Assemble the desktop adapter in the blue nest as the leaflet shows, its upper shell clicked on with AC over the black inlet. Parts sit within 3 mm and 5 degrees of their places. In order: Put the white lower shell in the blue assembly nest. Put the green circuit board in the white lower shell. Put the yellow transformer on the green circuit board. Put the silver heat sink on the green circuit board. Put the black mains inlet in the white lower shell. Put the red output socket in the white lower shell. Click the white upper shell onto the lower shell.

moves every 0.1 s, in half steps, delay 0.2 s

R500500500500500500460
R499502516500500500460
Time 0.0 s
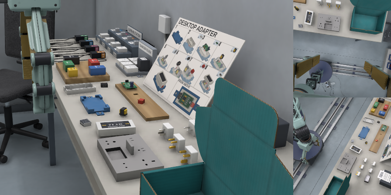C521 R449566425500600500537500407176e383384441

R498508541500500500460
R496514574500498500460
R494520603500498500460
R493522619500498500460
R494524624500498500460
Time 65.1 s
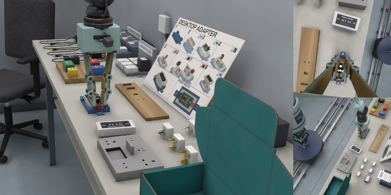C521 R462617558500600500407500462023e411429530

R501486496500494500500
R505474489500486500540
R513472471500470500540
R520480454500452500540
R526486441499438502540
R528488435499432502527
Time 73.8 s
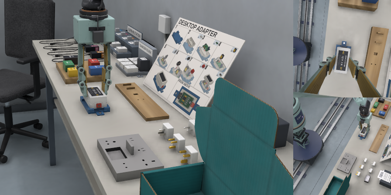C521 R457613570500600500593500536054e406427537

R500508500
hold
hold
R500500500500500500512
hold
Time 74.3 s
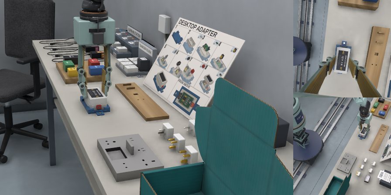C521 R457614570500600500593500536054e406428538

hold
hold
hold
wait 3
R500474500
R496444499
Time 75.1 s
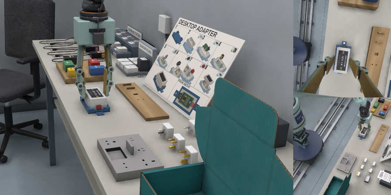C521 R457614570500600500593500536067e406428538

R481412494
R464400487500500500523
R451400481
R451412481
R466436488497500503500
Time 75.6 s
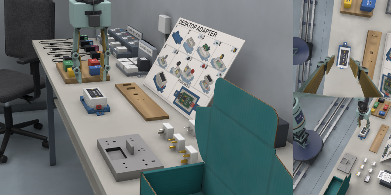C521 R452595568501600501593498536067e394409531

R483458493
R494482498
hold
hold
hold
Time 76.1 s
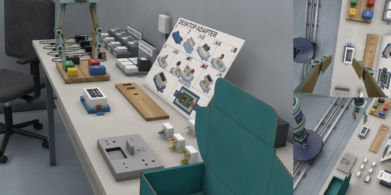C521 R445582565501600500593499536090e387401528

hold
hold
hold
hold
hold
